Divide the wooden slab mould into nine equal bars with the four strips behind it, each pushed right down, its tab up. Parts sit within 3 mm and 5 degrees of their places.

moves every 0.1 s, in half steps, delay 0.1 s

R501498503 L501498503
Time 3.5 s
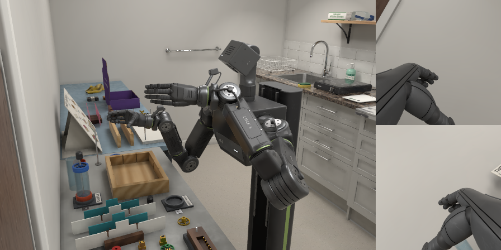C518 R436597561448501415419467549081t513490603i518589604m503590605r489590602l476588586e502667622 L482553492417515554556531577080t513510603i518411604m503411605r489410602l476412586e566605443

R501494503 L501494503
R501484503e500484500 L501484503e500486500
R502468501e501468498 L504468502e500470500
R504450502e500452500 L504450502e500452500
R504436502e491442495 L504436502e495442502
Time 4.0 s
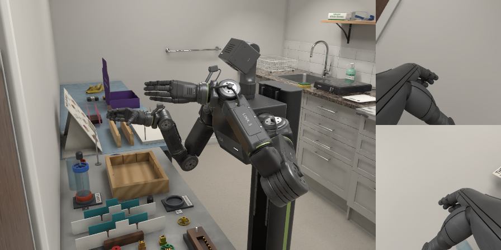C518 R436594561448501415419467549081t513490603i518589604m503590605r489590602l476588586e501665622 L482549492417515554556531577080t513510603i518411604m503411605r489410602l476412586e566603443

R503432504e489440494 L503432504e493440501
R501438503e493442496 L501438503e495442502
R501444503e498446499 L501444503e497446501
R502448501e502448501 L501448503e500448500
R502446501e500446500 L504446502e500448500
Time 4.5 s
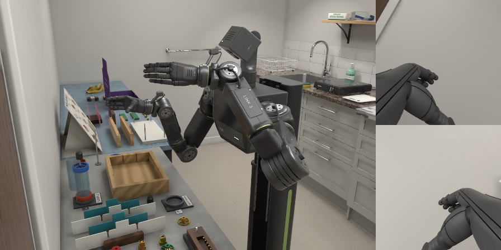C518 R436581561448501415419468549081t513490603i518589604m503590605r489590602l476588586e500654621 L482537492417515554556531577080t513510603i518411604m503411605r489410602l476412586e565591443

R502446501e502446501 L504446502e500448500
R501444503e500444500 L502444501e500446500
R501446503e502446501 L501444503e500446500
R501454503e510450503 L501452503e504450500
R503468504e512462504 L503468504e507464499
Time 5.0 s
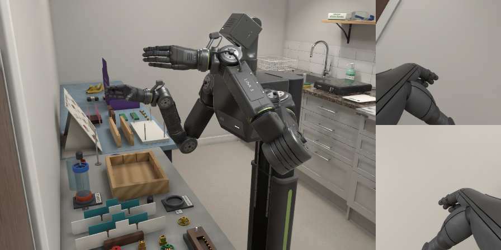C518 R436570561448501415419467549081t513490603i518589604m503590605r489590602l476588586e500642621 L482526492417515554556531577080t513510603i518411604m503411605r489410602l476412586e565580443

Re510478503
R504494502
hold
hold
hold
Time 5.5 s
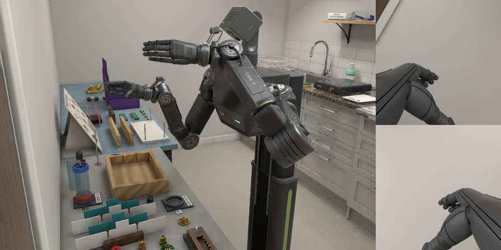C518 R436568561448501415419467549081t513490603i518589604m503590605r489590602l476588586e502638622 L482523492417515554556531577080t513510603i518411604m503411605r489410602l476412586e566575443

hold
hold
B499506500
B498515499
B496527497
B494538496
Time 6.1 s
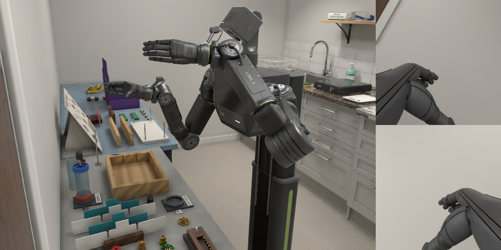C518 R438568559448501415419468549081t513490603i518589604m503590605r489590602l476588586e505638617 L483523491418516554556531576080t513510603i518411604m503411605r489410602l476412586e569575439

B493548496
B492555496
L504498497 B492560495
B491563494
B491564494
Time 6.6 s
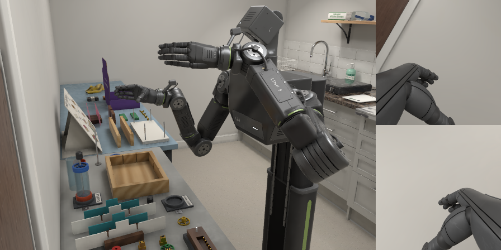C518 R451567540447501416420467550081t513490603i518589604m503590605r489590602l476588586e517638600 L496523471418515556557531576080t513510603i518411604m503411605r489410602l476412586e579575420

B491564495
B491561495
B492556495
B493549496
B494541497
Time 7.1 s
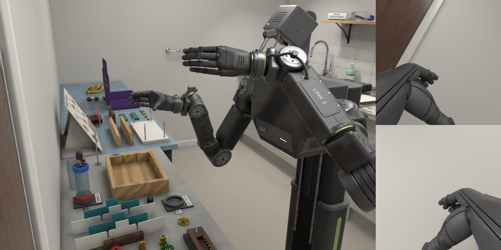C518 R468567514445501417421467552081t513490603i518589604m503590605r489590602l476588586e535638573 L512523444419515557559531575080t513510603i518411604m503411605r489410602l476412586e593575393

B495531497
B497519498
B499508499
R498500508
hold
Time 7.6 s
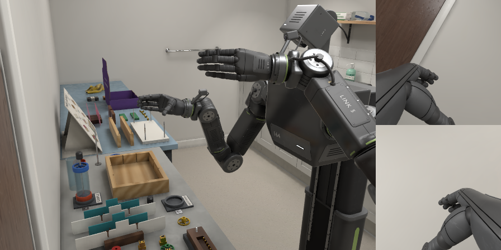C518 R475567503444501417421467553081t513490603i518589604m503590605r489590602l476588586e543638562 L518523433420515558560531574080t513510603i518411604m503411605r489410602l476412586e598575381

hold
hold
hold
hold
hold
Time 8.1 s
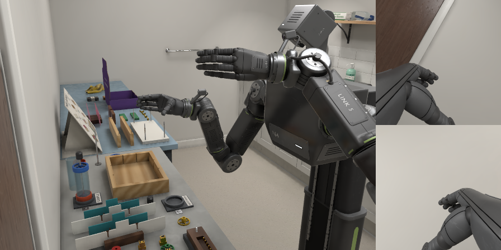C518 R475567504444501417421467553081t513490603i518589604m503590605r489590602l476588586e543638562 L518523433420515558560531574080t513510603i518411604m503411605r489410602l476412586e599575381

hold
hold
hold
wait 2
Ri501500500r500493501l500499501
Rm501500500r500468497l501483506
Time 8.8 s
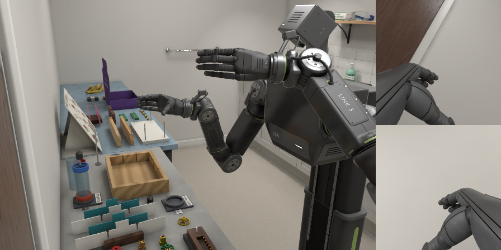C518 R475567504444501417421467553081t513490603i518589604m503590605r489590602l476588586e543638562 L518523433420515558560531574080t513510603i518411604m503411605r489410602l476412586e599575381

Ri502500500m502500500r501447476l505456499
Rr502454458l506447476
Rr502475461l504463460
Rr500496477l501487466
Rr500499493l500501485
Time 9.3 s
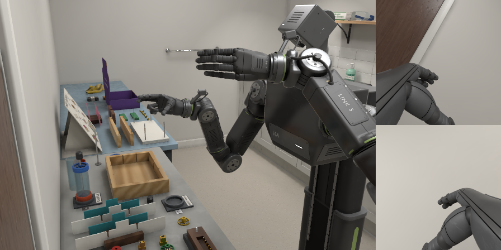C518 R475567504444501417421467553081t513490603i520589604m505590605r491534566l482533568e543638562 L518523433420515558560531574080t513510603i518411604m503411605r489410602l476412586e599575381

Rr500500495l501501495
R497506501505494503500t500505501i500492501m500494500
R490518497515484506500t500511501i500486501m500489500l500500498
R482530495527470510500t500511501i500486501m500488500l500500499
R475540496538460514500t500513500i500489500m500488500
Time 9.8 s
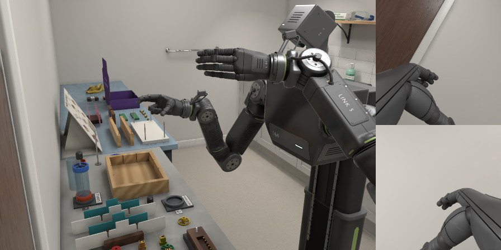C518 R474568503446503416420465549076t513494604i520581606m505584605r491534556l482533550e543637565 L518523433420515558560531574080t513510603i518411604m503411605r489410602l476412586e599575381

R471544495547454519500t500512500i500489500m500488500
R472546494551450519500t500512500i500489500m500488500
R473544492555450521500t500513500i500489500m500488500
R473542490558452520500t500511500i500488500m500488500
R473540490559456521500t500510500i500494500m500489500
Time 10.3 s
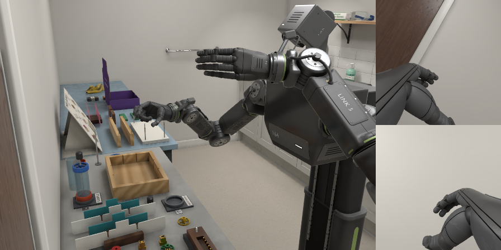C518 R470578500473527407416446509040t513512605i520563606m505566605r492534556l482533550e534619594 L518523434420515558560531574080t513510603i518411604m503411605r489410602l476412586e599575381

R472540494559458521500t500508500i500494500m500495500
R470540497560462523500t500503500m500496500e445330530
R467540502561466526500t500499500i500498500m500499500e455376503
R471538498560468528500t501507498i500495498m500494498r500500499l500500499e458430477
R476538489561466531500t500502500i500500499m500499500l500499500
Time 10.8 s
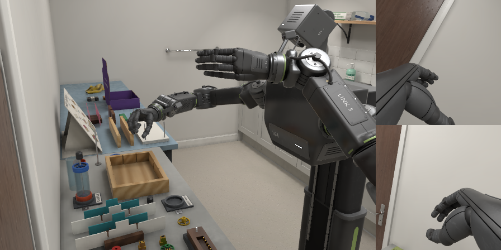C518 R464588498492561421430440460020t513522605i520554606m505555605r492534556l482533550e521584606 L518523434420515558559531574080t513510603i518411604m503411605r489410602l476412586e599575381

R482538483560464532500t500506499i500497499m500497499l500500499
R480542482560464537500t499499501i500502501m500502501l500500501
R480544482558466540500
R480548482554466543500
R480552482551466544500t500499500i500501500
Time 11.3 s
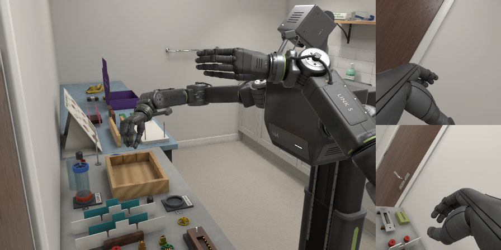C518 R459598496490587451458452423016t513525604i520553605m505554605r492534555l482533550e513581597 L518523434420515558560531574080t513510603i518411604m503411605r489410602l476412586e599575381

R478554481548464546500
R477556483544462549500
R476560482541458550500e477504454
R475566484537454550500
R473570483532450547500
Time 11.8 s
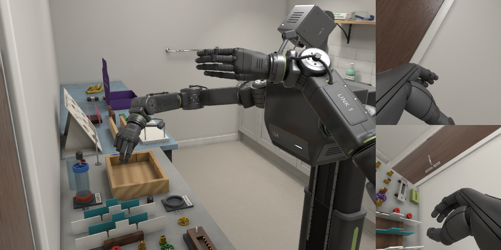C518 R452611493467592478498476403017t512524604i520554605m505554605r492534555l482533550e507582585 L518523434420515558560531574080t513510603i518411604m503411605r489410602l476412586e599575381

R474574486527448542500
R474576486522446535500
R478574490517454527500
R483572493511466517500
R492558498506480510500
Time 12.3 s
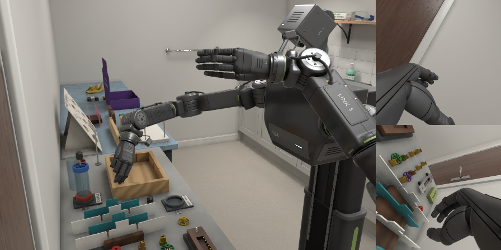C518 R447625490452585479534496406017t512524604i520554605m505554605r492534555l482533550e505587578 L518523434420515558560531574080t513510603i518411604m503411605r489410602l476412586e599575381

R498534499
R502514501
hold
hold
hold
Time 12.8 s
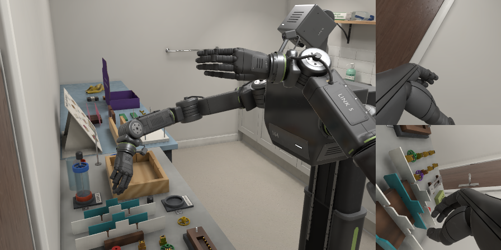C518 R445633490451584477542500409017t512524604i520554605m505554605r492534555l482533550e505591575 L518523434420515558560531574080t513510603i518411604m503411605r489410602l476412586e599575381

hold
hold
R504496502
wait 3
R496516500499498502500
R492536498
R490554497
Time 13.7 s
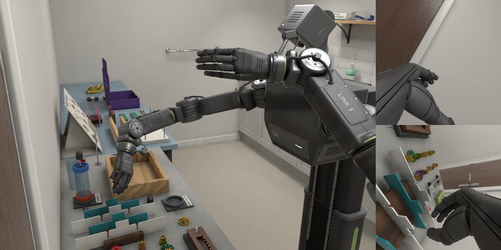C518 R445634490450583476542500409017t512524604i520554605m505554605r492534555l482533550e505592574 L518523434420515558560531574080t513510603i518411604m503411605r489410602l476412586e599575381

R492562498
R494562499
R498562499e502522479
R502552501e502518483
R504542502
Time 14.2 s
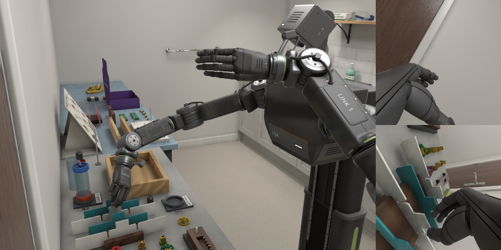C518 R443645489450583476543500410017t512524604i520554605m505554605r492534555l482533550e506597570 L518523434420515558560531574080t513510603i518411604m503411605r489410602l476412586e599575381

R504524502
hold
R502502501
Rt500503500i500498500m500497500
Rt500505500i500495500m500495500
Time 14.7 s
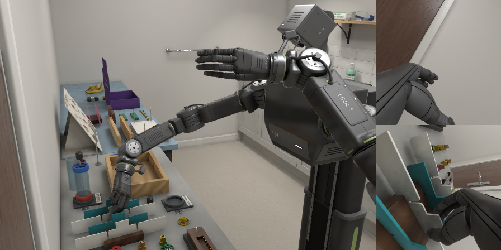C518 R443651489450583476543500410017t512524604i520554605m505554605r492534555l482533550e506599569 L518523434420515558560531574080t513510603i518411604m503411605r489410602l476412586e599575381

Rt500505500m500495500
Rt500505500i500495500m500495500
Rt500505500i500495500m500495500
Rt500505500i500495500m500495500
Rt500505500i500495500m500494500
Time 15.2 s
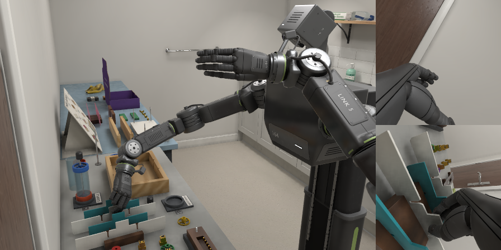C518 R443651489450583476543500410004t513531605i520548605m505548606r492534555l482533550e506599569 L518523434420515558560531574080t513510603i518411604m503411605r489410602l476412586e599575381

Rt500503500i500496500m500497500
R502496501t500502499i499499499m500499499l501500499
R502488501r500500499
R502476501l500500498
R502456501r500500498
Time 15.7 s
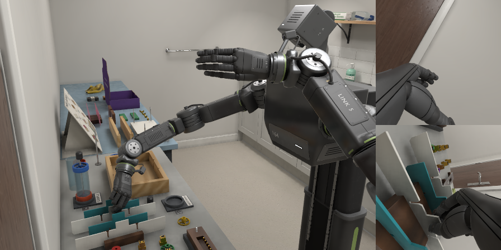C518 R443650489450583476543500410001t512532605i520546605m505545606r492534555l482533550e506599569 L518523434420515558560531574080t513510603i518411604m503411605r489410602l476412586e599575381

R502438501
R502424501
R503418504
R504424502
R504438502
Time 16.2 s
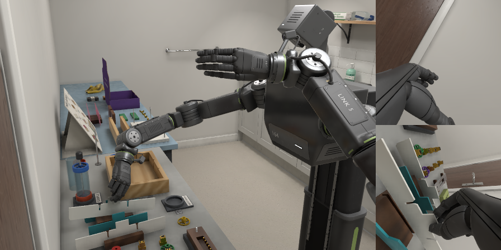C518 R443639489450583476543500410001t512532605i519546605m505545605r492534553l482533548e505594572 L518523434420515558560531574080t513510603i518411604m503411605r489410602l476412586e599575381

R502462501
hold
hold
hold
hold
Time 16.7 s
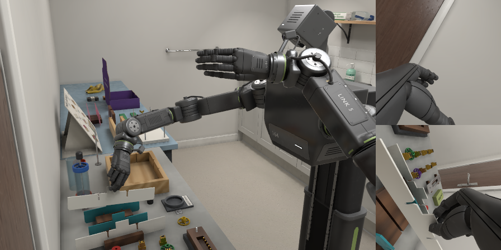C518 R443631489450583476543500410001t512532605i519546605m505545605r492534553l482533548e504590573 L518523434420515558560531574080t513510603i518411604m503411605r489410602l476412586e599575381

R507496508500502500500
R514494517500506500500
R527492535500516500500e512486550
R538490555498526499500
R548486579499540497500
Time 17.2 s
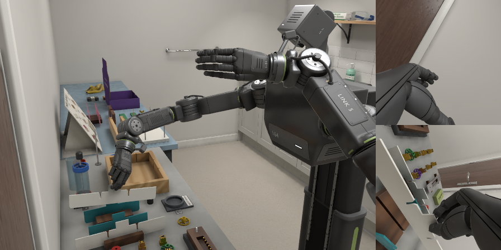C518 R445630491449583478540500408001t512532605i519546605m505545605r492534553l482533548e505590576 L518523433420515558560531574080t513510603i518411604m503411605r489410602l476412586e599575381

R558484595497550496500
R559482605497558496500
R556480610497564496500
R547482610497566496500
R539482608497568496500
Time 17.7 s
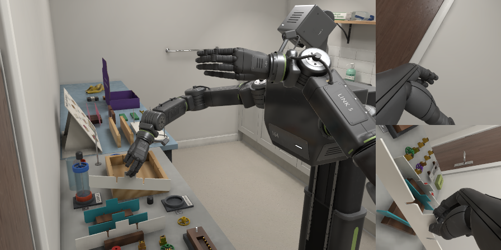C518 R456627513446584498501498400001t512532605i519546605m505545605r492533553l482533548e517583602 L518523434420515558560531574080t513510603i518411604m503411605r489410602l476412586e599575381

R533484607497570496500
R526484607497570496500
R521486609497570496500
R514488612497570496500
R507494613497570496500
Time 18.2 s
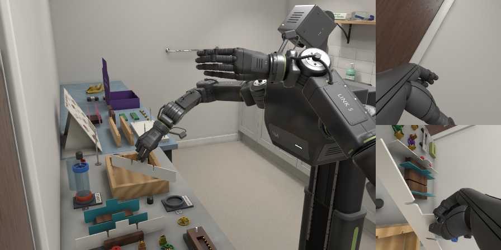C518 R462624534452585519458497409001t512532605i519546605m505545605r492533553l482533548e527579612 L518523434420515558560531574080t513510603i518411604m503411605r489410602l476412586e599575381

R499498615497570496500
R487508616497568496500
R477514613499566497500
R468524601499558497500
R462532586499550497500
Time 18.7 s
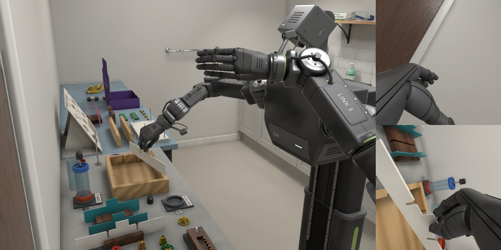C518 R461625560469587538418496443001t512532605i519546605m505545605r492533553l482533548e535574618 L518523434420515558560531574080t513510603i518411604m503411605r489410602l476412586e599575381

R463534564499538497500
R467534544501528498500
R477526526501518498500
R485516515
R494508506
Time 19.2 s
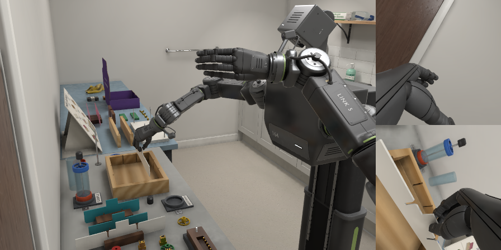C518 R455631571480588544407497462001t512532605i519546605m505545605r492534553l482533548e533576617 L518523434420515558560531574080t513510603i518411604m503411605r489410602l476412586e599575381

hold
hold
hold
hold
R503502504
